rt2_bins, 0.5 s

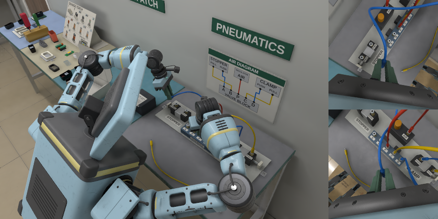R 505 -175 191, 18 25 -95, 83 -56 0, 11. L 574 84 198, 12 -31 -94, -92 -38 1, 11. Base. Camera -73 -647 1035, 46 56 -69, 73 -68 -7

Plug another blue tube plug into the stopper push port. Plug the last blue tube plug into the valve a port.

0 155 181 132 176 93 89 254 155 121 133 71 105 142 254 128 128 128
